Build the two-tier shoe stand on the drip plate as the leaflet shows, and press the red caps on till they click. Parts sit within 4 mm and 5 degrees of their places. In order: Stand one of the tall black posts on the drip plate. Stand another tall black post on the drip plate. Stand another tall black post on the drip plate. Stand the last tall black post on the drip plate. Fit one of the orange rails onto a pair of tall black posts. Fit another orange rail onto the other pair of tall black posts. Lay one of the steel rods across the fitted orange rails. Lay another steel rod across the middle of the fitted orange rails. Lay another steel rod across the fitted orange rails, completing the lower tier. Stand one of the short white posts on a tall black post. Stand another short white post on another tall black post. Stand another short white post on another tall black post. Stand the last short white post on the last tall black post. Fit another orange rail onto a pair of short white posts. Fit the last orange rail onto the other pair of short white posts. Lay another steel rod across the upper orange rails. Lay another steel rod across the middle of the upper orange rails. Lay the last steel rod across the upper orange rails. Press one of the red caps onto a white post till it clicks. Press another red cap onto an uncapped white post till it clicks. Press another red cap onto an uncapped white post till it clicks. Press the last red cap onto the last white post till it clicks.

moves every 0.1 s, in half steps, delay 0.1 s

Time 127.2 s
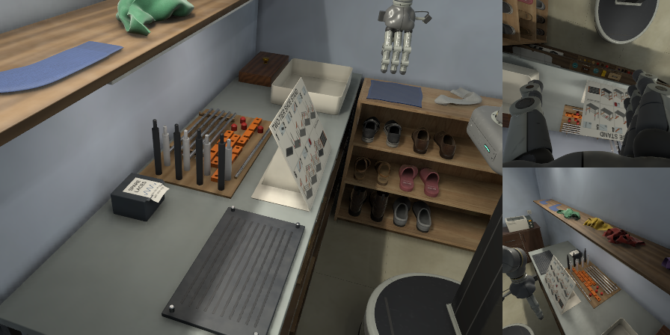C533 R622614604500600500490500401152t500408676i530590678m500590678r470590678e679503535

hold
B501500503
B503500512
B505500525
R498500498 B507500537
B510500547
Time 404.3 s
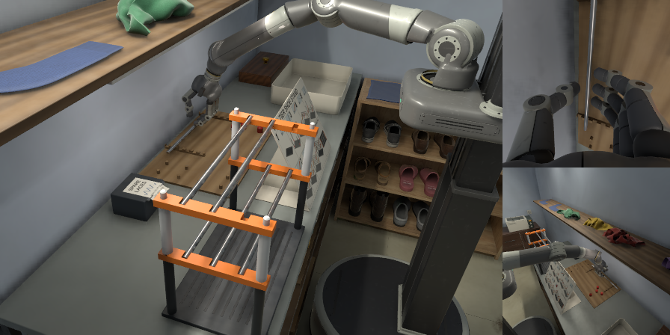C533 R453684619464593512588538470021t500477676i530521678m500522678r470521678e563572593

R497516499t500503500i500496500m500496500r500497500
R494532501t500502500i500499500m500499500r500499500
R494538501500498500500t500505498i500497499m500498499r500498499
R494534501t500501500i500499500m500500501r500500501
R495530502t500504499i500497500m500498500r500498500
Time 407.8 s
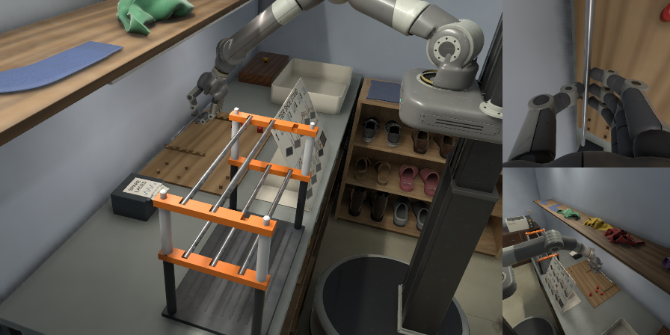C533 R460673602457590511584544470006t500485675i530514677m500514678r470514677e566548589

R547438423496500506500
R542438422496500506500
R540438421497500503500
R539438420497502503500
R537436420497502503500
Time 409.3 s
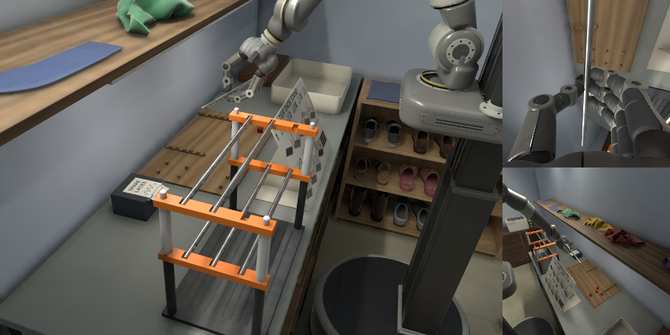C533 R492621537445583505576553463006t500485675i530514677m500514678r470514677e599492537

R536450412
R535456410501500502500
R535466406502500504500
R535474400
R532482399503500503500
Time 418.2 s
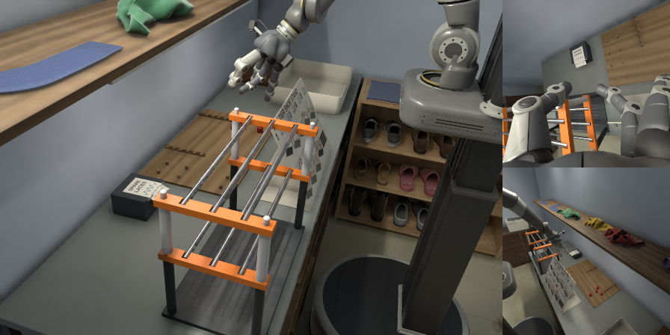C533 R496614527438577486543548576041t500464676i530620661m500528678r470623658e607490549

R505528592508476509500t500501500i500504496m500498499r500501500e494516566
R510532598510474509500t500502500i500505496m500501500e495522574
R510530603511474510500t500502500e499524577
R513530604511472510500r500499501
R513530604511472510500
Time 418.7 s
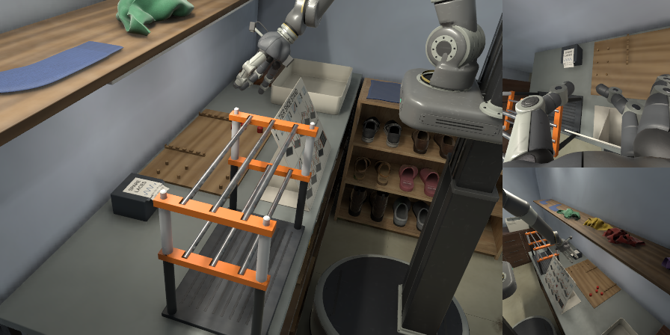C533 R498621552435573478519543588039t500467676i530622659m500529678r470625657e606496569

R515532603511474510500
R516530602512474512500
R521530602512474512500
R523530601512476512500i500502498
R523532601512476512500
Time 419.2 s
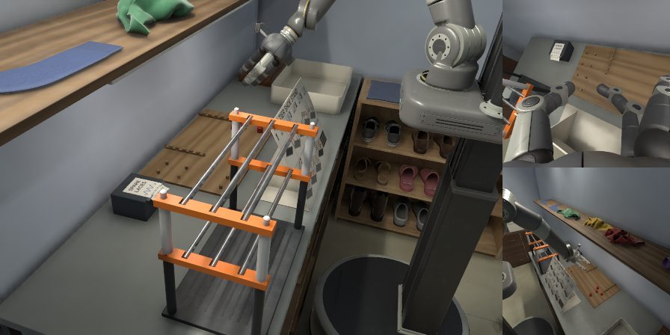C533 R503630580434569469491533594039t500467676i530623658m500530678r470624657e608506588

R524534599512476512500
R527538597511476515500
R531542596512476517500i500503497
R534546592512478517500
R537552584510480518500
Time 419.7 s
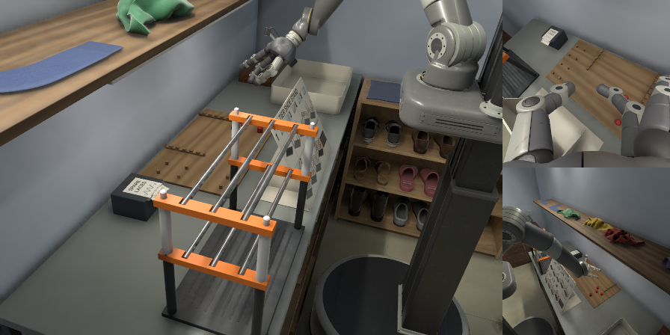C533 R510640607433563461465520592039t500467676i530623659m500530678r470624657e612521606

R541562574511482519500
R545570568510484522500
R545576559510488522500
R547582552510488522500
R541588543510490522500
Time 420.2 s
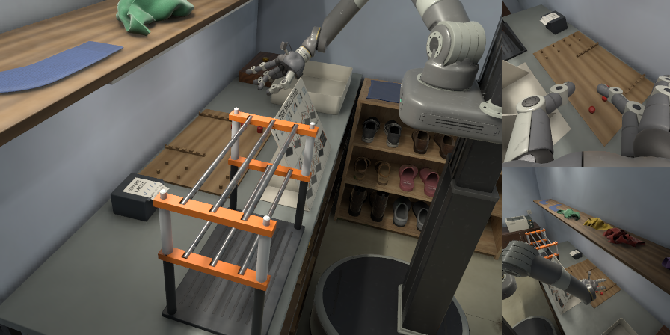C533 R522659626428554456449502586039t500467676i530622659m500530678r470624657e623546624

R535590539507492521500
R523584527505494517500
R508574514506496513500
R495556502503498507500
R489540496
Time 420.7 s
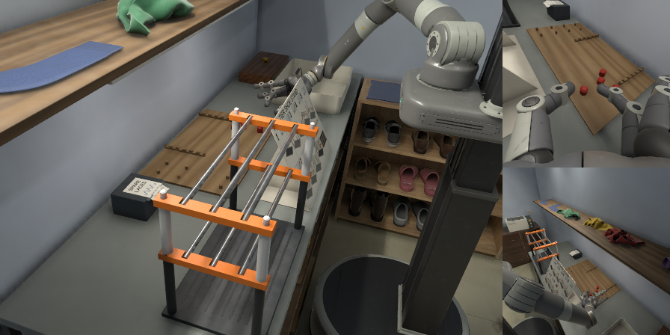C533 R528681633424544453443488581039t500467676i530622659m500530678r470624657e628572630

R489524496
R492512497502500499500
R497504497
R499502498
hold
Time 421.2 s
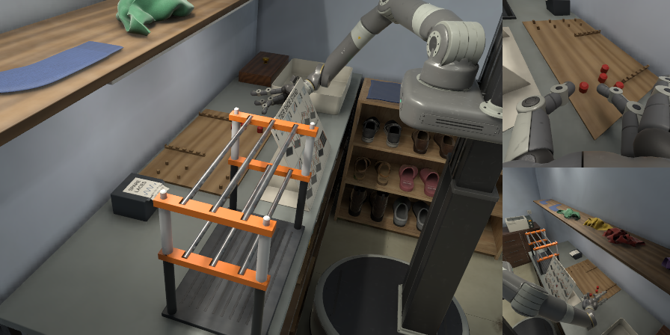C533 R526686633424544453443488581039t500467676i530622659m500530678r470624657e626575630

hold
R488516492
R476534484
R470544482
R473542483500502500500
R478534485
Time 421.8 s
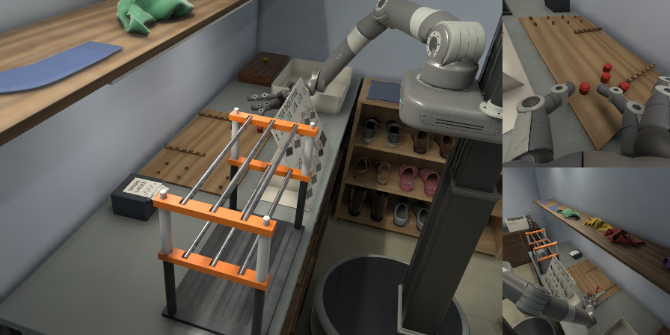C533 R521693630424544453443488581039t500467676i530622659m500530678r470624657e622584630

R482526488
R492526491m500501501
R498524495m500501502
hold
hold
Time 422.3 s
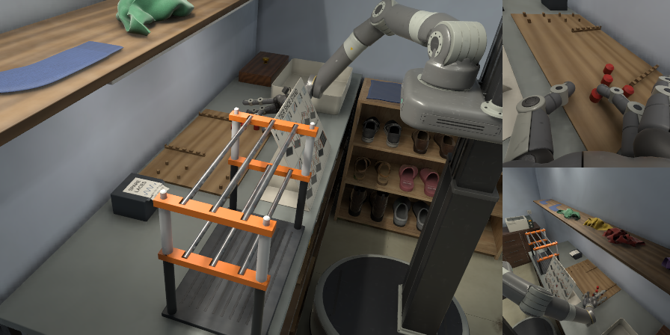C533 R518695628422543454444486582039t500467676i530622659m500530677r470624657e621586629

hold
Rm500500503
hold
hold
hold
